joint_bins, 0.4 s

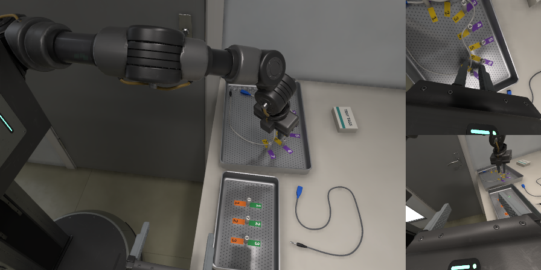R joints 64 34 -51 97 -55 27 -116, 534 -41 203, -9 96 -28, 99 8 -6, 110. L joints 106 -13 132 65 41 29 86, 697 361 65, 15 25 -96, 86 -52 0, 25. Torso joints 707. Camera 630 -228 773, -15 59 -79, 97 24 0

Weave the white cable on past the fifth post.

128 128 128 128 128 128 128 255 118 113 122 136 103 121 146 42 128
